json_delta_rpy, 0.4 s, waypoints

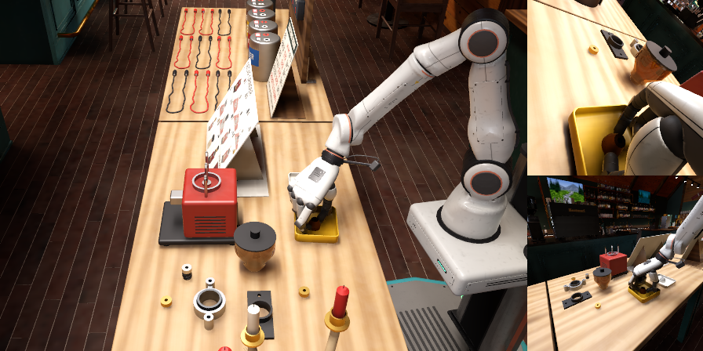R 470 -116 786, 0 0 -100, 84 54 0, 19, tips 24 37 155, 25 91 157, 9 64 89, -15 61 79, -31 60 72. Base. Camera 884 919 1780, -20 -78 -60, -97 22 4

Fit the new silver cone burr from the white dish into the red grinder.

{"arm": {"position": {"x": 0.5, "y": -0.2, "z": 6.4}, "thumb": {"thumb_x": -0.1, "thumb_y": 0.5, "thumb_z": -1.0}, "index": {"index_x": -1.1, "index_y": 4.4, "index_z": -1.0}, "middle": {"middle_x": 0.0, "middle_y": -2.4, "middle_z": 14.2}, "ring": {"ring_x": 0.6, "ring_y": -4.7, "ring_z": 9.7}, "little": {"little_x": 0.7, "little_y": -2.7, "little_z": 7.8}}, "base": {"forward": -0.1, "left": 0.2, "turn_left": 0.0}}
